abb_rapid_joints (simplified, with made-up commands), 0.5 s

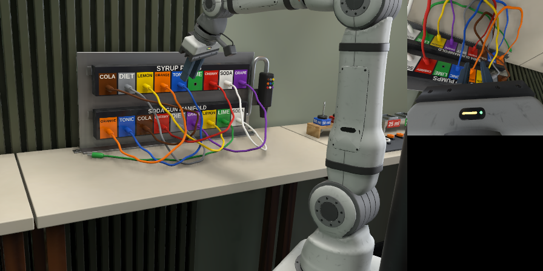R joints 11 -3 101 -4 52 -7, 548 -106 246, 49 -15 -86, 7 99 -13, 24. Torso joints 278. Base. Camera -145 845 421, 53 -80 -28, -82 -57 5
MoveAbsJ [11.0,-3.4,101.0,-3.7,51.9,-7.2], v10, fine, tool0;
g_MoveTo 24.3;
Set_torso [277.9];
Set_base [0.0,0.0,0.0];

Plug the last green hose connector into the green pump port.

MoveAbsJ [-6.5,1.6,98.9,-10.6,49.6,0.3], v300, fine, tool0;
Set_base [0.1,0.0,0.0];
